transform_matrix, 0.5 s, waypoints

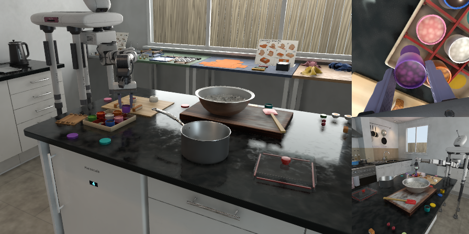R 749 -476 81, -1 0 -100, -74 -67 0, 42. Base. Camera 1641 -1589 557, -45 82 -36, 88 48 0
matrix: 0.670 -0.743 -0.006 0.749 -0.743 -0.670 0.001 -0.476 -0.005 0.004 -1.000 0.081; gripper: 0.042
base: 0.000 0.000 0.000

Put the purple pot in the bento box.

matrix: 0.670 -0.743 -0.006 0.748 -0.743 -0.670 0.000 -0.476 -0.004 0.005 -1.000 0.069; gripper: 0.037
